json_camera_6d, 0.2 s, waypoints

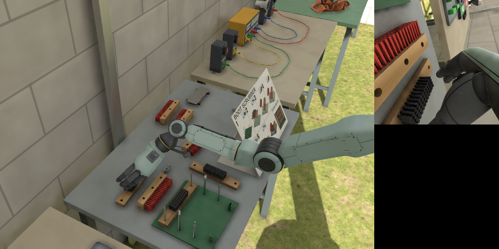R -203 195 1427, -59 41 69, -43 56 -70, 114, tips 19 -11 148, 27 122 150, 5 122 150, -16 123 146. Base. Camera 1942, 1 -78 -63
{"arm": {"position": [-0.203, 0.195, 1.427], "rotation": [0.682, 0.716, 0.150, -0.435, 0.562, -0.704], "gripper": 0.114, "thumb": [0.019, -0.011, 0.148], "index": [0.027, 0.122, 0.150], "middle": [0.005, 0.122, 0.150], "ring": [-0.016, 0.123, 0.146]}, "base": [0.000, 0.000, 0.000]}

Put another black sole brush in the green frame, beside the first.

{"arm": {"position": [-0.202, 0.203, 1.432], "rotation": [0.681, 0.716, 0.150, -0.435, 0.562, -0.704], "gripper": 0.111, "thumb": [0.019, -0.007, 0.149], "index": [0.027, 0.123, 0.150], "middle": [0.005, 0.121, 0.150], "ring": [-0.016, 0.122, 0.146]}, "base": [0.000, 0.000, 0.000]}
